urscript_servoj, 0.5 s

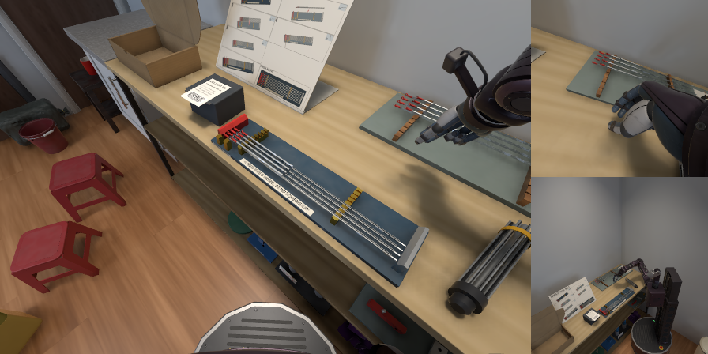R joints 147 71 -137 123 75 -77 112, 459 -299 859, 21 32 -92, 58 -80 -15, 14, tips 12 26 104, 20 52 106, 5 52 105, -8 34 55, -18 33 50. Torso joints 433. Base. Head 2 52. Camera 125 0 1147, 62 2 -79, 4 -100 0
servoj([2.5702, 1.2359, -2.3916, 2.1529, 1.3172, -1.3377, 1.9498])
rq_move(210)
set_thumb([0.012, 0.026, 0.104])
set_index([0.020, 0.052, 0.106])
set_middle([0.005, 0.052, 0.105])
set_ring([-0.008, 0.034, 0.055])
set_little([-0.018, 0.033, 0.050])
set_torso([0.433])
set_base([0.000, 0.000, 0.0000])
set_head([0.0354, 0.9068])

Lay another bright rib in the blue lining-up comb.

servoj([2.4039, 1.2589, -2.3198, 1.7065, 1.2973, -1.2554, 1.3817])
set_thumb([0.012, 0.026, 0.105])
set_index([0.020, 0.053, 0.105])
set_ring([-0.009, 0.034, 0.054])
set_little([-0.017, 0.033, 0.049])
set_base([0.000, 0.000, -0.0005])
